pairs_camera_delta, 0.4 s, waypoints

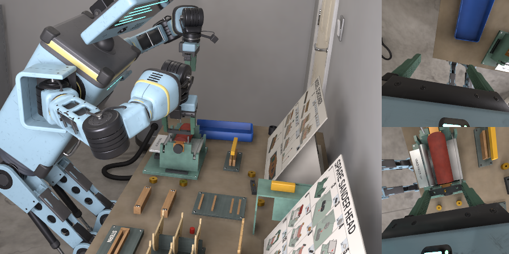R -36 4 1566, 3 74 67, 98 9 -15, 74. L -2 -210 1932, -4 92 38, -18 37 -91, 110. Base. Camera 752, 4 -92 -38

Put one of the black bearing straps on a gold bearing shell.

R: position x=+2 y=+8 z=+5 grip=-8 | base forward=+0 left=+0 turn_left=+0.0
